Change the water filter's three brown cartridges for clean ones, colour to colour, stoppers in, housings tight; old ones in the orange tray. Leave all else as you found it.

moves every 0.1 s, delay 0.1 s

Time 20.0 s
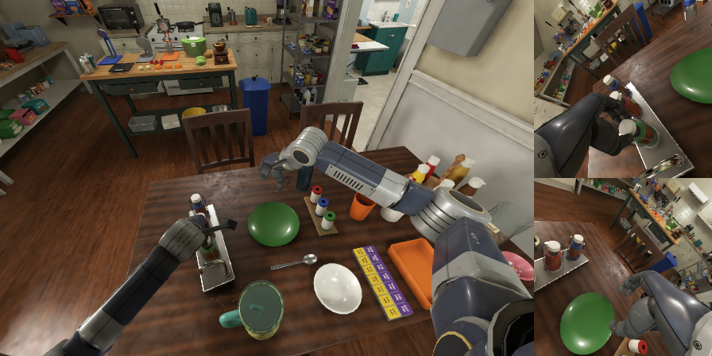C546 R498626367500600500441500581055t515512624i524582626m506582625r490540566l479539560e582589309 L446654331501600500552499415023t515473624i526435625m504435625r490457556l478458551e411631256

L501499499500457501500
L501499499500478501500
hold
hold
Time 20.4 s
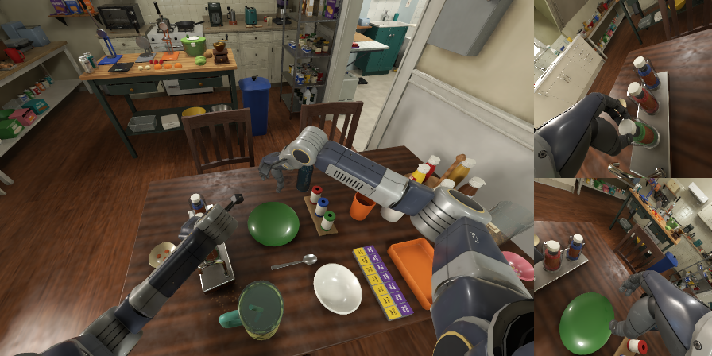C546 R498626367500600500441500581055t515512624i524582626m506582625r490540566l479539560e582588308 L446654331500600501586500450023t515472624i526435625m504435625r490457556l478458551e418631265

Li494524490m501520490
Lt504475491i496514495m501512495
L500499499499501500500t500498500i500502500m500501500
Lt500501500i501499500m499499500
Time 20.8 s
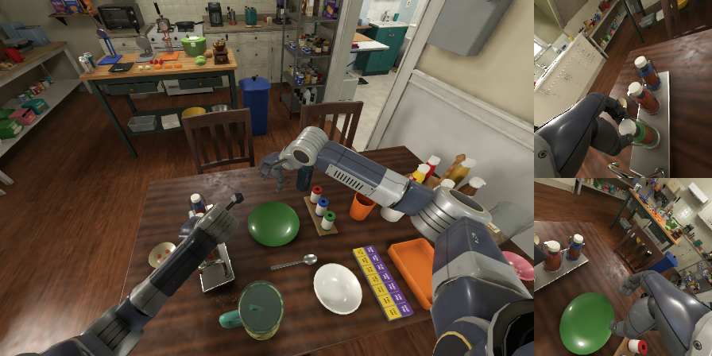C546 R498626367500600500441500581055t515512624i524582626m506582625r490540566l479539560e582588308 L446654331500600500586500449025t515474624i526434625m505434625r490457556l478458551e418631265

L501499499500502500500t500502500i501498500m499497500
L501500499500512500500t500502500i500497500m500496500e492499492
L500500499500531499500t500507500i500494500m500493500r500501502l500501501e481501475
L499499498500546499500t500509500i499492500m501489500r500502504l500502504e473500463
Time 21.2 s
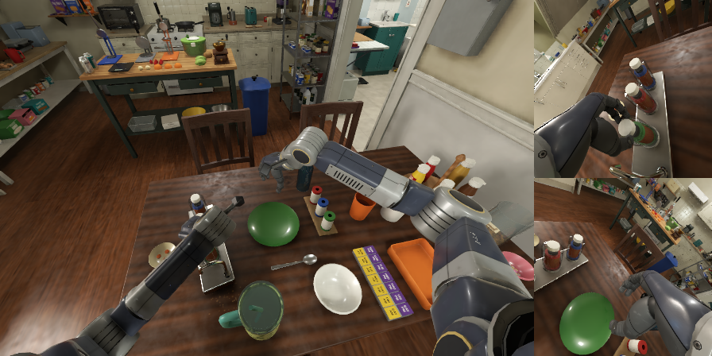C546 R498626366500600500441500581055t515512624i524582626m506582625r490540566l479539560e582589308 L446654331500600499572499430033t515477625i526430626m504429625r490457556l478458551e414631260

L499499498500551500500t500506500i498494500m502493500r500503505l501503504e467494463
L500499499501552500500m502498500r500501506l501501505e460483471
L500500499500554500500
L500500499500555500500r500499503l500500503
